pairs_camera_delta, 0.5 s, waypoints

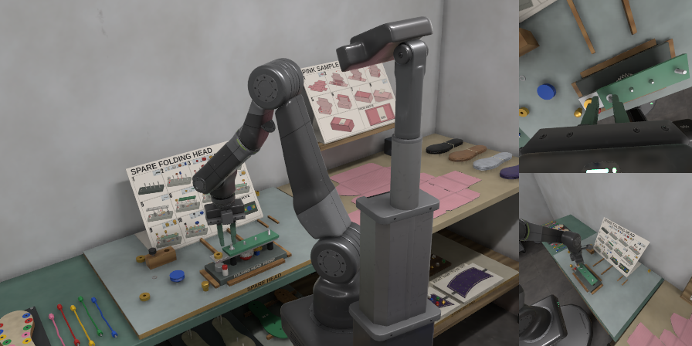R -94 200 1531, 7 92 39, 97 -16 20, 24. Base. Camera 1699, -7 -92 -39

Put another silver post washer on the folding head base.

position x=-107 y=+16 z=-3 rotation rx=-0.5 ry=-7.8 rz=-3.3 grip=+7 | base forward=+0 left=+0 turn_left=+0.0
